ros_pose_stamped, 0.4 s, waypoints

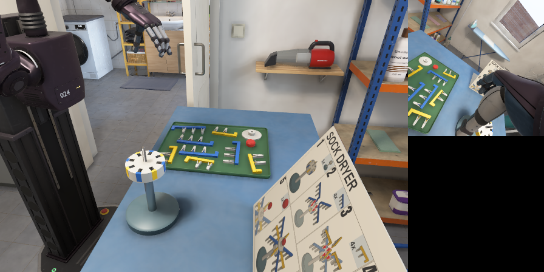R 456 -20 379, 0 0 -100, 100 0 0, 79, tips 13 -10 103, 16 89 104, 3 73 104, -11 78 103, -23 83 88. Base. Camera 827 -669 556, -28 81 -52, 95 33 -1
pose: {position: {x: 0.4557, y: -0.0200, z: 0.3790}, orientation: {x: -0.708, y: -0.706, z: -0.001, w: 0.001}}
gripper: {position: 0.0786}
thumb: {thumb_x: 0.0126, thumb_y: -0.0103, thumb_z: 0.1033}
index: {index_x: 0.0160, index_y: 0.0890, index_z: 0.1042}
middle: {middle_x: 0.0032, middle_y: 0.0727, middle_z: 0.1036}
ring: {ring_x: -0.0107, ring_y: 0.0777, ring_z: 0.1031}
little: {little_x: -0.0233, little_y: 0.0830, little_z: 0.0882}
base: {forward: 0.0000, left: 0.0000, turn_left: 0.000}

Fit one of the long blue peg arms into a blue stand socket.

pose: {position: {x: 0.4564, y: -0.0202, z: 0.3793}, orientation: {x: -0.708, y: -0.707, z: 0.000, w: 0.001}}
gripper: {position: 0.0607}
index: {index_x: 0.0138, index_y: 0.0890, index_z: 0.1043}
middle: {middle_x: 0.0052, middle_y: 0.0358, middle_z: 0.0666}
ring: {ring_x: -0.0087, ring_y: 0.0327, ring_z: 0.0591}
little: {little_x: -0.0178, little_y: 0.0331, little_z: 0.0514}
